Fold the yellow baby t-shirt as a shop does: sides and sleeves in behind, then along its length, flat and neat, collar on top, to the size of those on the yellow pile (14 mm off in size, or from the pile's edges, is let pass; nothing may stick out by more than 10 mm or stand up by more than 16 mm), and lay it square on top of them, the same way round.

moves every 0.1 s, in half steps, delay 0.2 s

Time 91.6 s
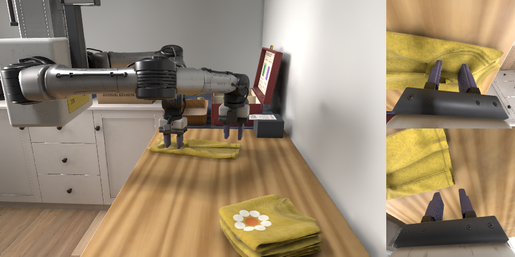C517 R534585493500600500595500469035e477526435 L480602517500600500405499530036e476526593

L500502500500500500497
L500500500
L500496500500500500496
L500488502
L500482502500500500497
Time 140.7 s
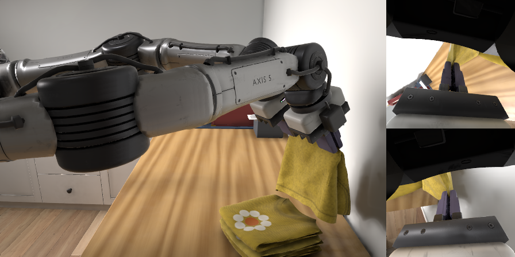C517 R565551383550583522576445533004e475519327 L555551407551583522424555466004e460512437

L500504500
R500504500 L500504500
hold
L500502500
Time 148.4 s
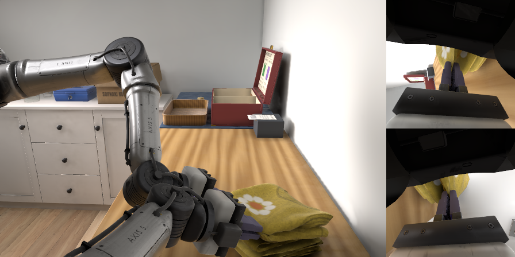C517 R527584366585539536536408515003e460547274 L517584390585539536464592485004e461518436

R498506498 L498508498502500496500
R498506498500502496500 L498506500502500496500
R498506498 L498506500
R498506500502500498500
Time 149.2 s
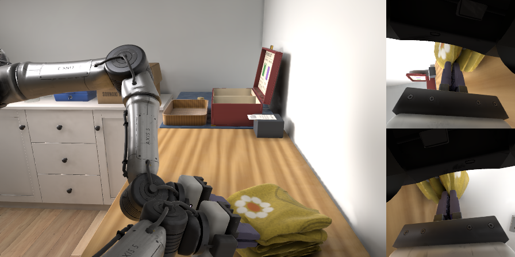C517 R527587365586534537531406513003e459551274 L516587389586534537468594486004e461520435

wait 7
R500498500
R502496500500500502500 L502496500
R502494500498500504500 L502494500500500502500
R502494500 L502494502498500504500
R502494500498500502500 L502494502
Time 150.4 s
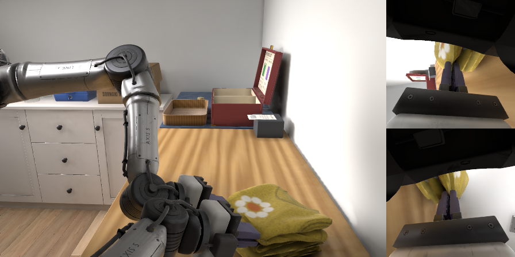C517 R527586365586536537533407514003e459550274 L516586389586535537468594486004e461520435

R502494502 L502492502498500502500
R502492502500500504500 L502492500498500504500
R502490500498500506500 L504490500498500504500
R504488500498500506500 L504488502498500504500
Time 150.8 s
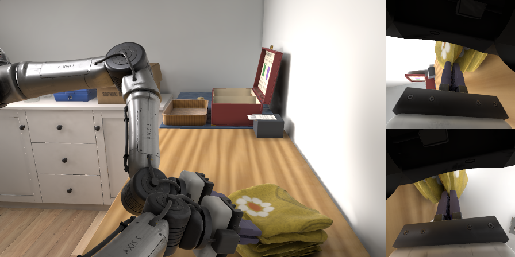C517 R527585365585537537534407515003e460548274 L517585390585538536465593485004e461519437

R504486502498500504500 L504486502498500506500
R504486502498500506500 L504486502498500506500
R504482502498500508500 L504484502498500506500
R506480502496500508500 L504482502498500508500
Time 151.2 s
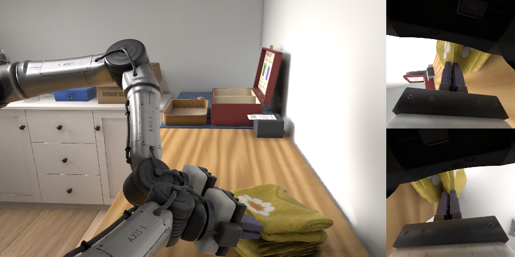C517 R528582366584542536538409516003e461545275 L518582390584542536462591483004e461517439

R506478502496500508500 L506478502496500510500
R508476502496500508500 L508476502496500510500
R508472502496500510500 L508472502496500510500
R508470504496500512500 L508470504496500510500e496476512
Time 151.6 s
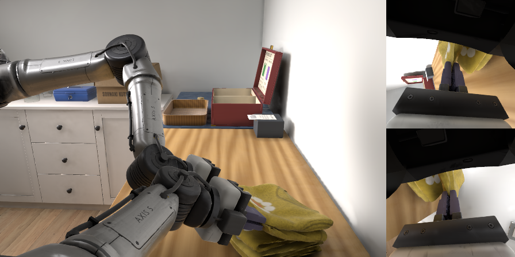C517 R529578366581547535544412519003e462539276 L519578390581548534456588481004e460513441

R508468504495500514500 L508468504496500512500e493472514
R510464504493500516500 L510462504493500516500
R512460502491500518500 L512460504491500520500
R514454505491500520500e509436522 L514454505491500522500
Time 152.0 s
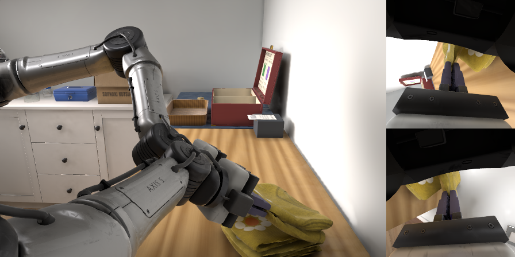C517 R531571367576556533552417522003e464531278 L520571391576556532448583478004e459508444

R514452507491500522500e509436526 L514452505491500522500
R510448504489500524500e507444526 L510450504489500522500
R506448502489502524500e505452524 L506448504489500522500
R498446500491502524500e501452520 L498446500491502522500
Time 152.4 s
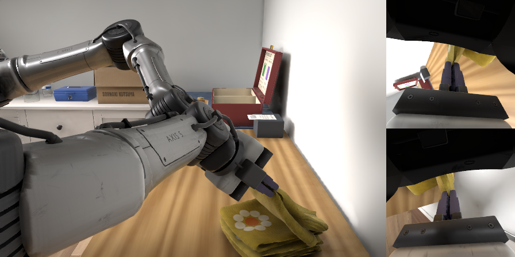C517 R533561368566569529563428527003e466519282 L523561392566569528436572473004e458504449

R490444498491504522500 L492444498491504522500
R480442493491506522500 L484444495491506522500
R472444493491506522500 L480446497491506522500
R466456493491506522500 L474456497493506522500
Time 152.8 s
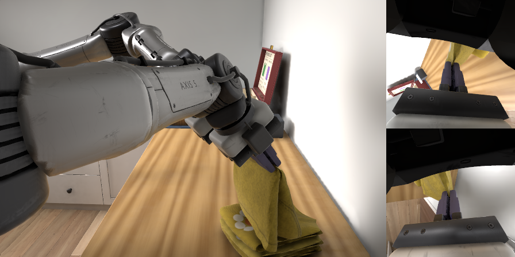C517 R532549367555580522575441530003e466509286 L522549392555581521425559470004e456499452

R460470496491508522500 L468470499493508522500
R450484502493512520500 L458484502493510520500e491488526
R438496508495514520500 L448494510495514518500e489490536
R421500515495516518500 L435500518495516518500e484490549
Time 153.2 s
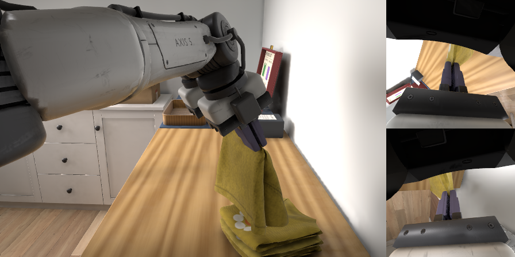C517 R523542367544589515584454528003e465503288 L515542392544589514416546472004e454496456

R409502521495516518500 L425502523495514518500e482496557
R405500522495514516500 L419500527497514518500e480496559
R407502522497514516500 L419502529497514516500e480498555
R413500521497514516500 L427500525497514516500
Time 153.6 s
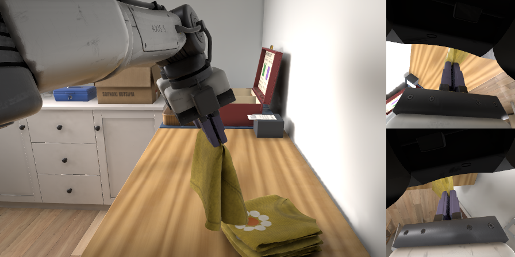C517 R505542370534594508592465519003e464499289 L500542396534594507408535481004e450495467

R421502519497512516500e499480518 L435502524497512514500
R433502517498510512500 L443504520498510512500
R441504516500510508500 L449504516500508510500
R447506514500508508500 L453506514500508508500
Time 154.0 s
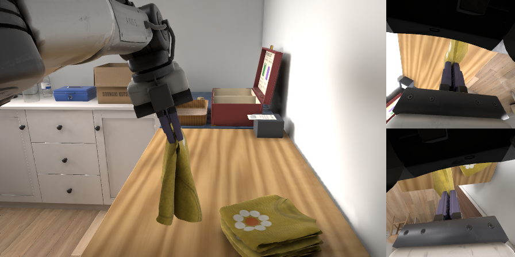C517 R489542374525597503596475512003e464495292 L486542401526597503404526488004e446495477

R451506512500508508500 L457508512500508506500
R455508512500506506500 L463510513500506506500
R459510512500506506500 L468508511500506506500
R466510511500506506500 L472508509500506506500
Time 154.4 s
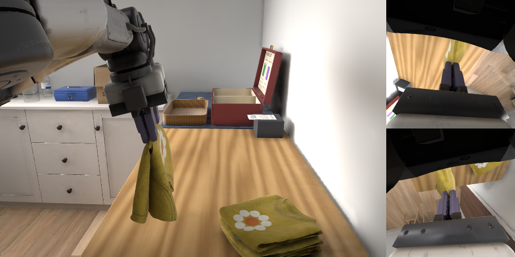C517 R478544377521598502598479506003e464494295 L477544404521598501402521493004e444496482

R470508509 L474508509500504506500
R474508507500504504500 L476508509500504504500
R476508507500504504500e500492510 L478508507500504504500
R480506505500504504500 L482508505500504504500
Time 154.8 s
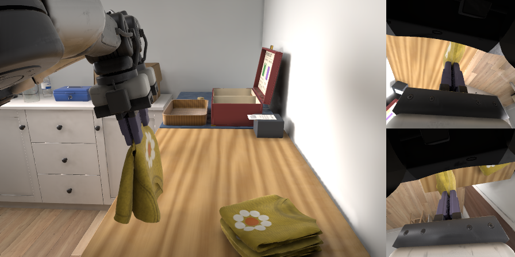C517 R472546379518598501598482503003e465494297 L471546406518598500402518497004e443497485

R482504505 L486506505
R484506503500502504500 L488504506500504502500e494496506
R486506503500504504500 L488504506
R488504504 L488504504502502502500
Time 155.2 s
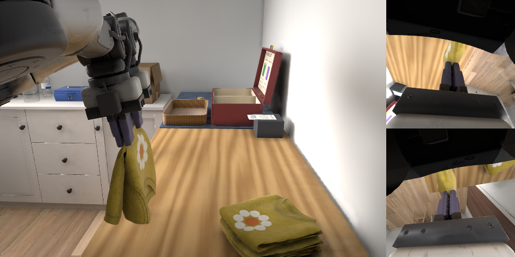C517 R468547380516599501599484501003e465493299 L468547407516599500401516499003e442497486

R488504504 L490504502502502502500
R490504504500502502500 L492504502500502502500
R492504504 L492504504500502502500
R494502502
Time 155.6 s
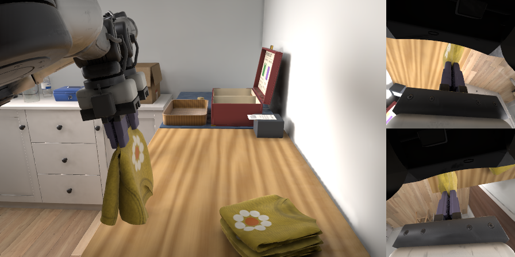C517 R465548381515599500599485499003e465493300 L466548407515599500401515501003e442497487

hold
hold
hold
hold
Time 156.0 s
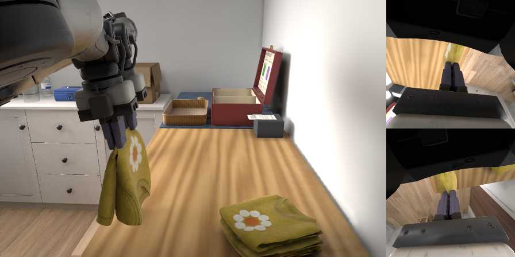C517 R465548381514599500599486499003e465493300 L465548408514599500401514501003e441497487

B500502500
B501506499
B503514497
B504523495
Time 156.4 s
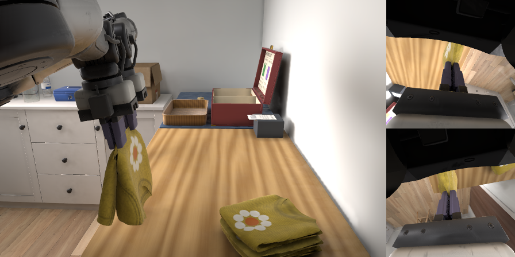C517 R465548382514599500599486499003e465493301 L465548408514599500401514501003e442497488

B506533493
B508540491
B508547489
B509554488
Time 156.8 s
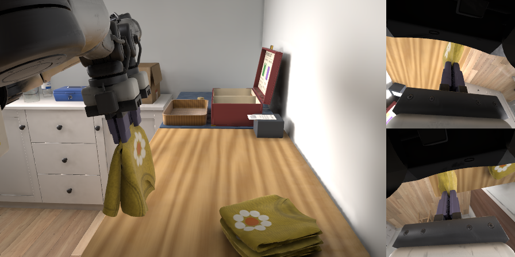C517 R466548392514599500599486497003e465493311 L466548419514599500401514503003e445497499

B510559487
B510564486
B509568485
B509571485
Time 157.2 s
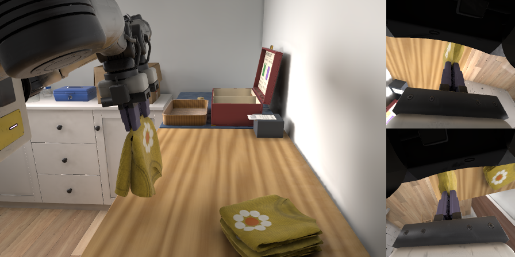C517 R467548413514599500599486493003e463493332 L469548440514599499401514507003e450497521

B509572484
B508572484
B507571484
B506570485
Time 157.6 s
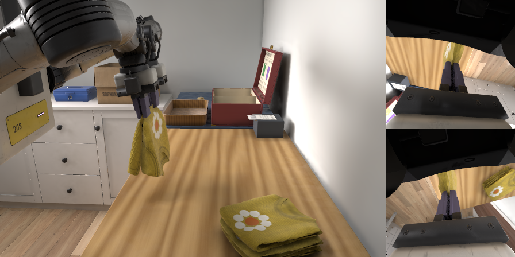C517 R469548439514599499598486489003e461493358 L473548465514599499402514511003e457497547

B505567486
B504563487
B503557487
B502551488
